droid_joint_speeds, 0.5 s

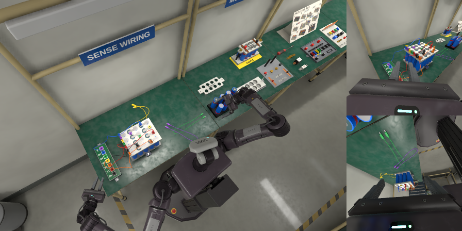R joints 32 146 -62 122 -19 68 46, 269 -417 286, 23 63 -74, -94 34 0, 110. L joints 96 130 -92 109 -48 57 -131, 345 468 296, 67 -66 -34, -71 -71 0, 21. Torso joints 673. Base. Camera 5 302 1560, 30 -31 -91, -61 -79 7

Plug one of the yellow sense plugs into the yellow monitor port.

[0.01, 0.02, 0.00, 0.02, 0.00, 0.00, 0.00, 0.00, -0.01, 0.00, 0.00, -0.01, 0.00, 0.01, -0.01, 0.81, 0.000, 0.025, -0.240, -0.567]
